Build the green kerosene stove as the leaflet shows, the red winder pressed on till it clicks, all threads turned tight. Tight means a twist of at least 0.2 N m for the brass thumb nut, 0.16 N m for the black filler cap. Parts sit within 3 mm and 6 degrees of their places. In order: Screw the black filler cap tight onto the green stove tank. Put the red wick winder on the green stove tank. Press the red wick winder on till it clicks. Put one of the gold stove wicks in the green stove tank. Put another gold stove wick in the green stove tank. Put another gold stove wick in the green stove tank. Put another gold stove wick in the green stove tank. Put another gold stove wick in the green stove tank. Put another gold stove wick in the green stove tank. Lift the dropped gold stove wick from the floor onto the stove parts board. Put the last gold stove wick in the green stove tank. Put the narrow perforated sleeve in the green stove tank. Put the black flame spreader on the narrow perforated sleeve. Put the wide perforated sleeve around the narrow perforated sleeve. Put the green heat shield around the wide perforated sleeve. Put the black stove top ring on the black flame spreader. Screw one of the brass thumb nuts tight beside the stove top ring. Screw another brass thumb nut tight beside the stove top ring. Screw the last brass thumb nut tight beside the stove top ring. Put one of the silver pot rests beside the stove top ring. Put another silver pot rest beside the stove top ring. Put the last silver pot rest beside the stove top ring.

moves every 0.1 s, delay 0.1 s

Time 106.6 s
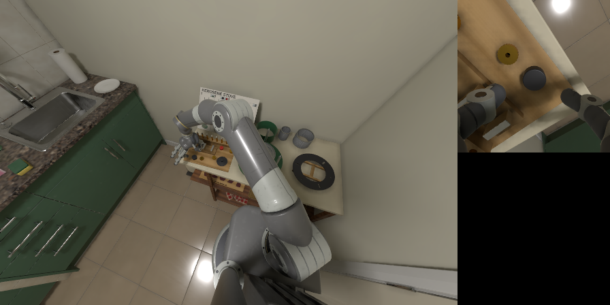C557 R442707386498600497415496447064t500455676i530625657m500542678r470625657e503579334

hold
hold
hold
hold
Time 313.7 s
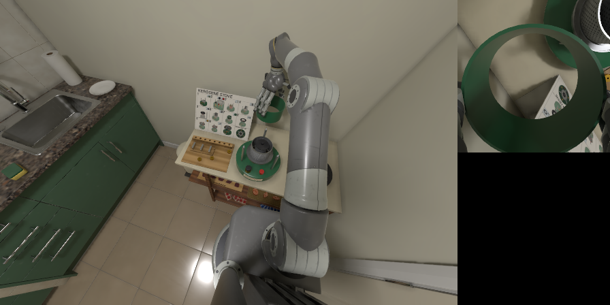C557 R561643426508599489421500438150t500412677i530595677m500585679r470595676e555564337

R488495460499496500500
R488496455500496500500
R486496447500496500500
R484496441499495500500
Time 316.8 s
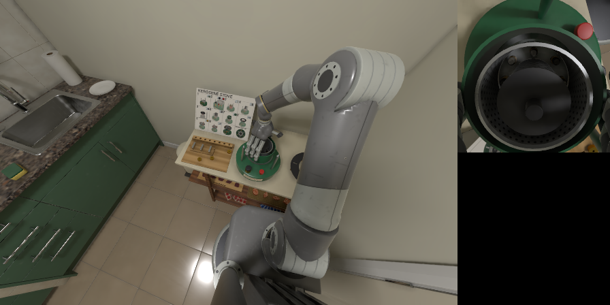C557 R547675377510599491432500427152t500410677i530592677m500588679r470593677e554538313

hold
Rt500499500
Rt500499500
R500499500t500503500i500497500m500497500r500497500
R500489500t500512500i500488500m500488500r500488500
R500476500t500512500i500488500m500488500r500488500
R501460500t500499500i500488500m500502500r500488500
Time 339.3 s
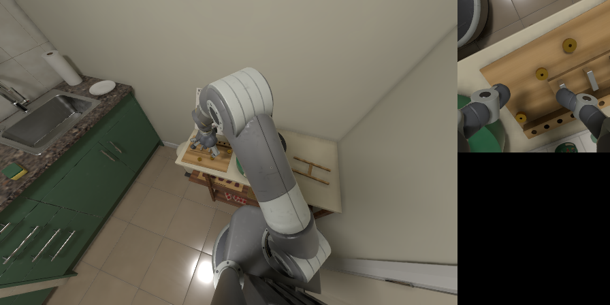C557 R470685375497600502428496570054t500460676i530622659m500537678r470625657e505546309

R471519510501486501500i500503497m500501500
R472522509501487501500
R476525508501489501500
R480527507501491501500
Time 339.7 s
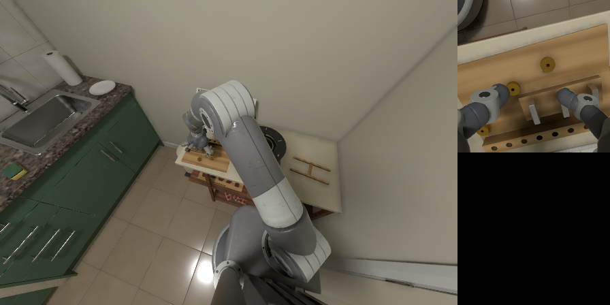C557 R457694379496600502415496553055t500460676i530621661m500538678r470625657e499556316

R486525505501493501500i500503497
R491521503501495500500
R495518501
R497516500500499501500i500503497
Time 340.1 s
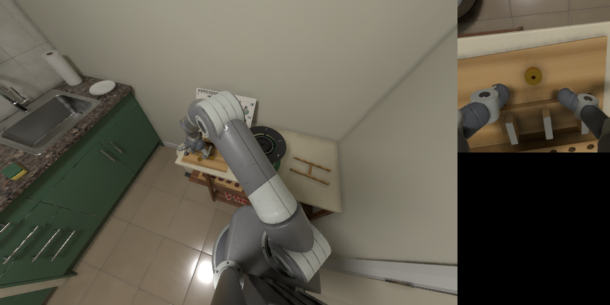C557 R452704381496600502411496545055t500460676i530620662m500538678r470625657e495566321

R499509501
Ri500503497
Ri500506494
hold
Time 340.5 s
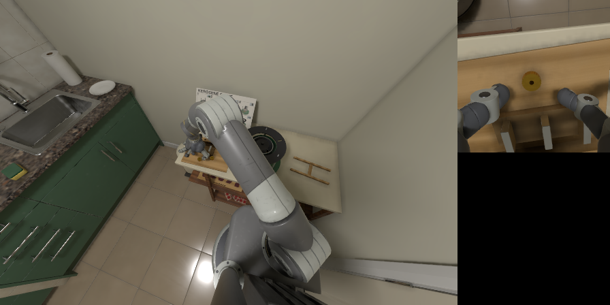C557 R451708381495600502410495544055t500460676i530618663m500538678r470625657e494569323

R500501500t500505500m500496500
R500507500m500495500
R500514499t500505500m500495500
R500516499t500505500m500495500
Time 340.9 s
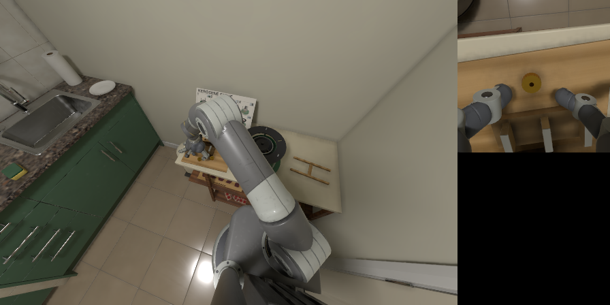C557 R451710381495600502411495544048t500463676i530619662m500535678r470625657e494570323

R501515500t500505500m500495500
R501511500t500505500m500495500
R500507500t500505500m500495500
R500503500t500505500m500495500
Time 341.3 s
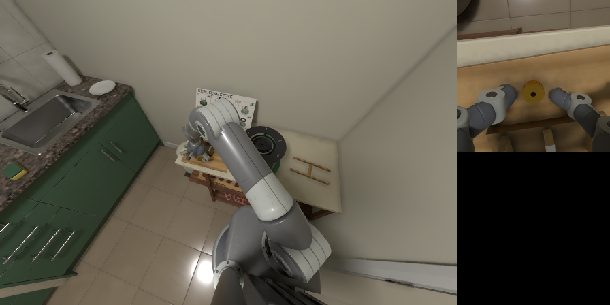C557 R451716381495600502411495544037t500468676i530619662m500529678r470625657e493574325

Rt500505500m500495500
Rt500505500m500495500
Rt500505500m500495500
Rt500505500m500495500
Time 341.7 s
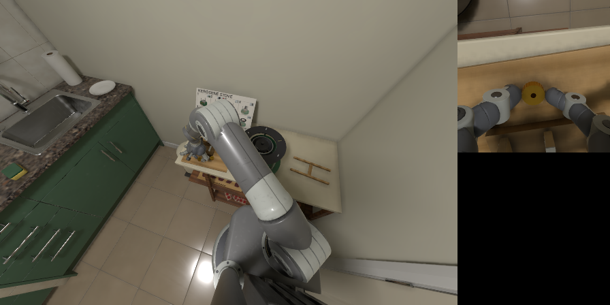C557 R451716381495600502411495544025t500474676i530619662m500523678r470625657e493574325

Rt500501500m500499500
Rt500507498i500504496m500489496r500497503
Rt500514495i500501500m500478491r500493506
Rt500519492i500497503m500471487r500493506
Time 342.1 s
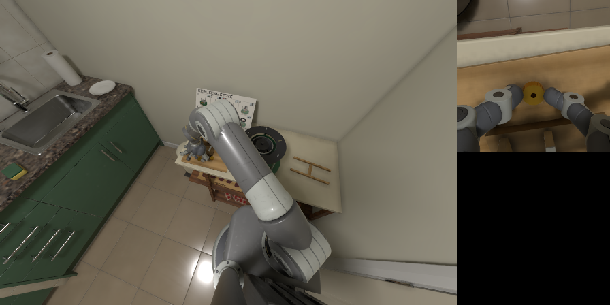C557 R451716381495600502411495544022t500476676i530618662m500521678r470624658e493574325

Ri500494505r500492506
R500497500t500519492i500492506r500492506
R500486500i500493505m500472488r500492506
R500472500r500492505
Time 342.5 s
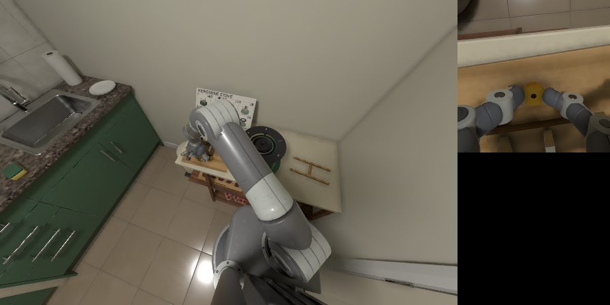C557 R451715381495600502411495544019t500477675i530611668m500520677r470614666e493574325

R502454499i500499500r500492505
R506442499500499499500i500501499r500492505
R518441498500496499500r500492505e519460480
R533448495499494500500e527460482
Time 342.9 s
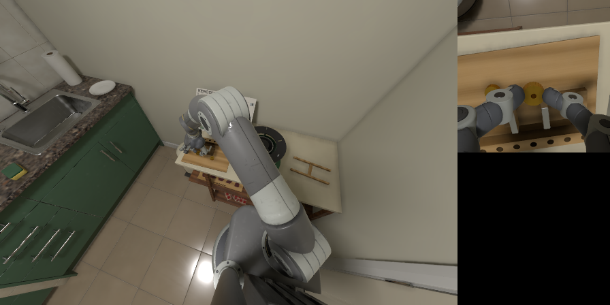C557 R453694381495600503410495543019t500477675i530604673m500520678r470604672e497562320

R547457493499491500500
R556465493499489499500
R558469492499489499500
R558470492499489499500
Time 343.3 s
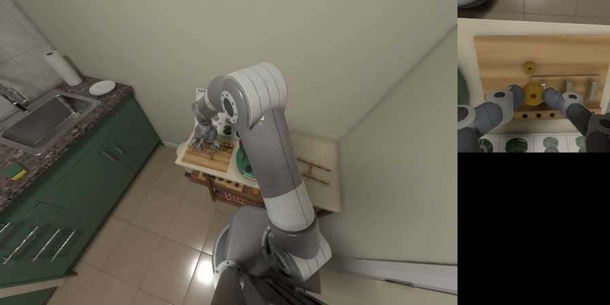C557 R474676378495600502405495529019t500477675i530603673m500520678r470599675e511544312

R559470492499488499500
R559469492499488500500
R559469493499489500500
R558470492499489499500
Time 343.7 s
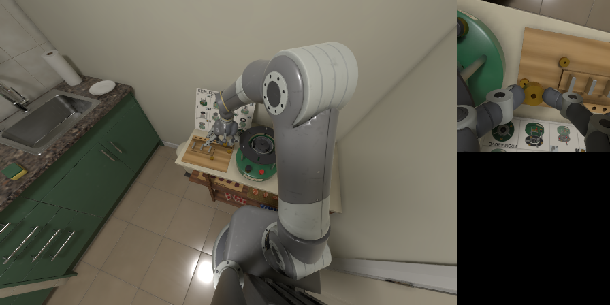C557 R499663374494600501401494512019t500477675i530603673m500520678r470599675e528533303

R551477493499490499500
R541485495499492499500
R526500497499495499500
R513512498
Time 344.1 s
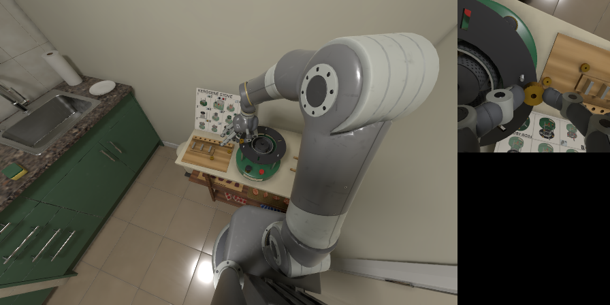C557 R519654372495600500400495498019t500477675i530603673m500520678r470599675e539527294

R505511500
hold
hold
hold
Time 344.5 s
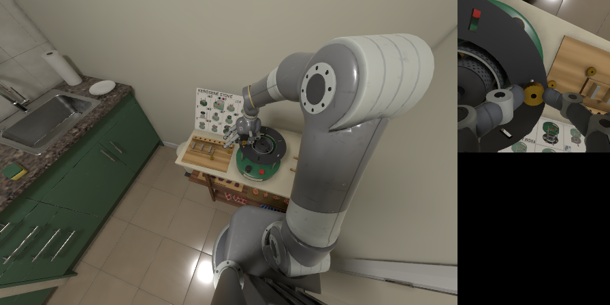C557 R521658371495600500400495498019t500477675i530603673m500520678r470599675e540527296

R500502500
R501505500501499501500
R501507499
R501507499
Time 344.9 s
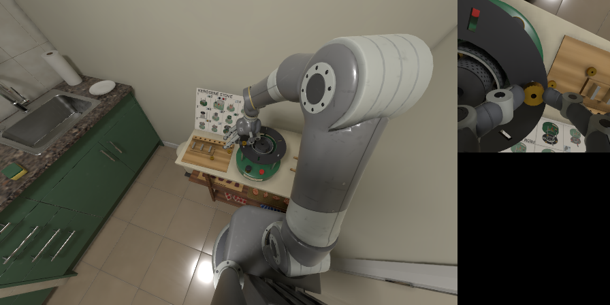C557 R521660371495600500400495497019t500477675i530603673m500520678r470599675e540528296

R500508500
R500508500500504500500
R500505499500521500500e492501500
R500501499500540500500e488499495
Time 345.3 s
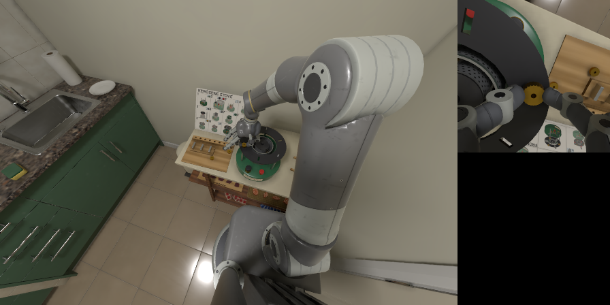C557 R521663371495600501400494504019t500478675i530603673m500520678r470599675e540528298

R500500499500547500500
R500500499500548500500
R500500499500540500500
R500500500500521500500
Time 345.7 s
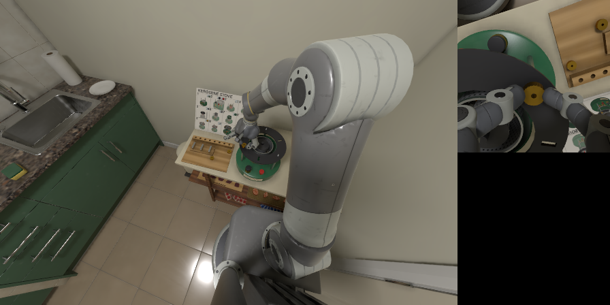C557 R521662371496600504426494567019t500478675i530603673m500520678r470599675e535528295

hold
hold
R500499500t500515495m500475490
R500498500500500500500t500506498i500502499m500489496
Rt500499500i500501500m500501500
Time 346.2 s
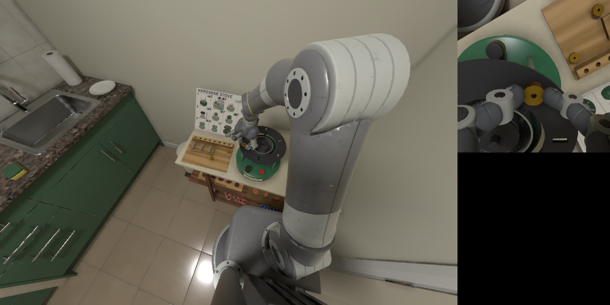C557 R521662371496600504433494574019t500478675i530603673m500520678r470599675e534528295

Rt500498500m500502500
Rt500497500m500503500
R500500498t500497500i500499501m500503500
R500500488i500502499r500503498
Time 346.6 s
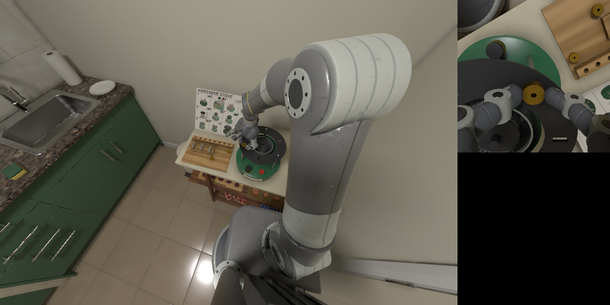C557 R521662371496600504434494575025t500475676i530603673m500523678r470599675e534527295

R500500480499500500500i500508495m500502500r500509494
R505499492
R512500510
R520501514m500494498
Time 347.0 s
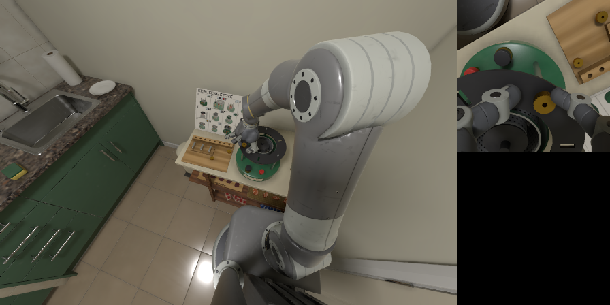C557 R522662367496600504433495574035t500473676i530609670m500531679r470606671e535526292

R522501509m500492498
R503500514m500491498
R480499523m500490498
R474500511i500503497m500497499r500504498
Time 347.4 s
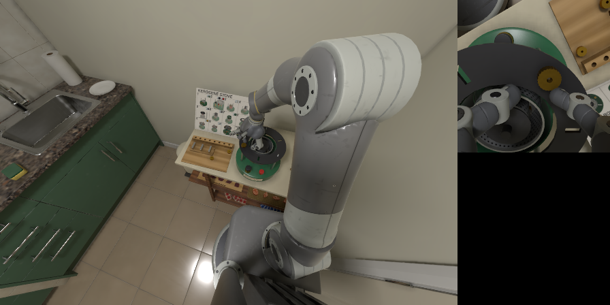C557 R526662373496600504434495575031t500473676i530611668m500527678r470608669e535528297

R481501490t500499500i500507494m500502500r500509494
R478500484i500506495m500503501r500509494
R475501490t500505499i500505496
R496502486t500506499i500505496
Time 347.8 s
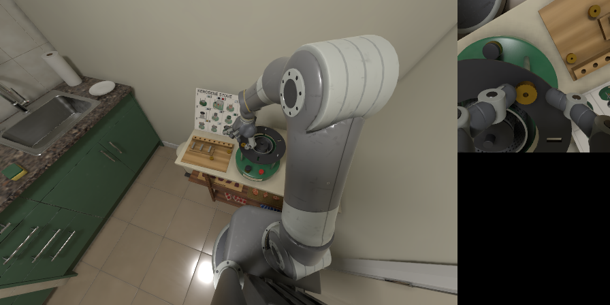C557 R517662373497600503433495574034t500467677i530611668m500525677r470616664e531528297

R523501479t500507498i500505496m500501500r500501499
R529499490t500503499i500509493r500502498
R520499508500500500500t500499500r500504497
R519501515t500499501i500507495
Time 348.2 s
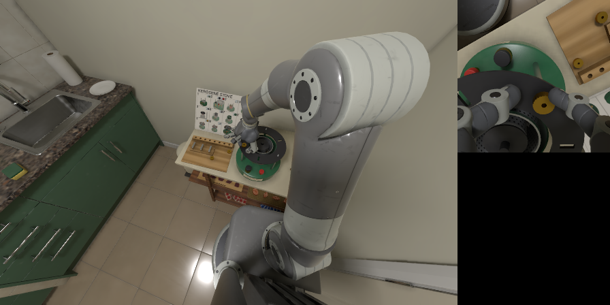C557 R521662367496600504433494574034t500473675i530613667m500531679r470619662e534526293

R521501510i500505496m500493499
R505500515i500505496m500492498e494506511
R481500522m500492498
R472501510m500498500r500501499
